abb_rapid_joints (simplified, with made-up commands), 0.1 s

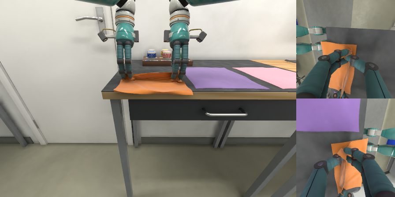R joints 103 35 -65 57 -87 104 43, 565 -94 829, -31 1 -95, -95 -4 31, 0, tips 0 -6 144, 12 3 145, -12 2 145. L joints 105 30 -67 51 -86 103 44, 572 71 829, -31 0 -95, 95 0 -31, 0, tips 0 7 143, 12 0 145, -12 0 144. Torso joints 393. Base. Head 0 29. Camera 188 0 945, 88 0 -48, 0 -100 0
T_ROB_R: MoveAbsJ [102.8,34.5,-64.7,56.7,-86.8,103.8,42.9], v10, fine, tool0;
T_ROB_R: g_MoveTo 0.0;
T_ROB_R: Set_thumb [0.0,-6.4,144.1];
T_ROB_R: Set_index [11.5,3.1,145.3];
T_ROB_R: Set_middle [-11.5,2.4,145.0];
T_ROB_L: MoveAbsJ [105.1,30.1,-66.6,50.7,-86.5,102.9,43.8], v10, fine, tool0;
T_ROB_L: g_MoveTo 0.0;
T_ROB_L: Set_thumb [0.0,6.8,143.0];
T_ROB_L: Set_index [11.5,-0.2,145.3];
T_ROB_L: Set_middle [-11.5,0.1,144.2];
Set_torso [393.3];
Set_base [0.0,0.0,0.0];
Set_head [0.0,28.6];

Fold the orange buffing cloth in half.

T_ROB_R: MoveAbsJ [102.8,34.4,-64.8,56.5,-86.9,103.8,42.8], v10, fine, tool0;
T_ROB_R: g_MoveTo 13.0;
T_ROB_R: Set_thumb [0.0,-16.3,145.2];
T_ROB_R: Set_index [11.5,15.4,146.4];
T_ROB_R: Set_middle [-11.5,15.8,146.1];
T_ROB_L: MoveAbsJ [105.2,30.0,-66.7,50.4,-86.5,103.0,43.7], v20, fine, tool0;
T_ROB_L: g_MoveTo 13.3;
T_ROB_L: Set_thumb [0.0,16.3,145.7];
T_ROB_L: Set_index [11.5,-16.1,146.4];
T_ROB_L: Set_middle [-11.5,-15.9,146.4];
Set_base [-0.1,0.0,0.0];
Set_head [-0.1,28.6];
